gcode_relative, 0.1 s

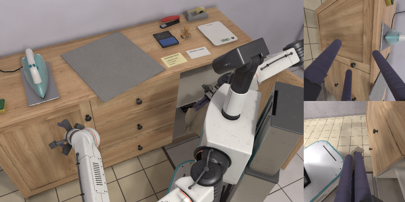R 220 -362 602, 56 65 -51, 79 -24 57, 9. L 699 181 816, 72 -34 -61, 55 -26 79, 81. Camera 101 748 1855, 22 -63 -74, -94 -35 2

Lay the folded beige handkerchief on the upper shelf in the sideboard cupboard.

T1 G91 G1 X6.3 Y-10.4 Z-10.0 A-3.0 B-1.5 C-1.2 S6.3
T2 G91 G1 X0.0 Y-0.1 Z0.0
